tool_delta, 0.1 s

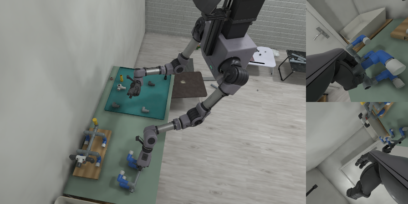R -101 1024 830, 11 -90 -43, -32 38 -87, 73, tips 15 3 124, 24 90 125, 5 91 125, -11 40 66, -27 38 60. L -38 1301 422, -3 100 0, 34 1 94, 18, tips 14 -29 124, 22 -62 125, 5 -63 125, -12 -43 56, -28 -40 51. Base. Camera 1428, 2 82 57, 100 -3 0

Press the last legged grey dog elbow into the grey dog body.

R499499500500500500501t500500500i500500500m500500500r500500500l500500499 L495505514499499500485t509450469i498527487m500528484r500500500l500501500
